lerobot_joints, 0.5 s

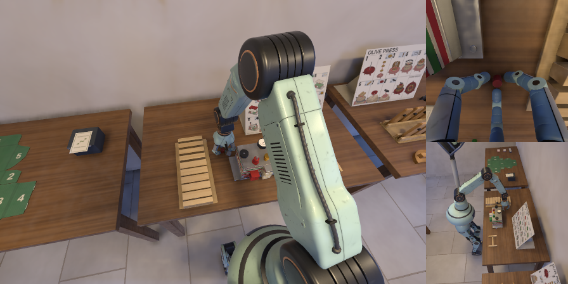R joints -8 46 105 -2 23 -50, 475 73 17, 1 0 -100, 50 87 1, 29, tips 0 -22 146, 19 11 146, -20 11 146. Torso joints 314. Base. Head -10 56. Camera 39 198 754, 55 -10 -83, -17 -98 0
{"j1.pos": -8.5, "j2.pos": 46.0, "j3.pos": 105.4, "j4.pos": -1.7, "j5.pos": 23.4, "j6.pos": -50.4, "grip.pos": 21, "thumb_x.pos": 0.0, "thumb_y.pos": -22.5, "thumb_z.pos": 146.3, "index_x.pos": 19.4, "index_y.pos": 11.1, "index_z.pos": 146.4, "middle_x.pos": -20.3, "middle_y.pos": 11.3, "middle_z.pos": 146.3, "t1.pos": 313.6, "forward.pos": 0.0, "left.pos": 0.0, "turn_left.pos": 0.0, "pan.pos": -10.0, "tilt.pos": 56.1}

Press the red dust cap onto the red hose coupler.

{"j1.pos": -8.5, "j2.pos": 46.0, "j3.pos": 105.4, "j4.pos": -1.7, "j5.pos": 23.4, "j6.pos": -50.3, "grip.pos": 9, "thumb_x.pos": 0.0, "thumb_y.pos": -14.6, "thumb_z.pos": 146.3, "index_x.pos": 12.1, "index_y.pos": 7.4, "index_z.pos": 146.5, "middle_x.pos": -11.1, "middle_y.pos": 7.1, "middle_z.pos": 146.6, "t1.pos": 313.6, "forward.pos": 0.0, "left.pos": 0.0, "turn_left.pos": 0.0, "pan.pos": -10.0, "tilt.pos": 56.1}
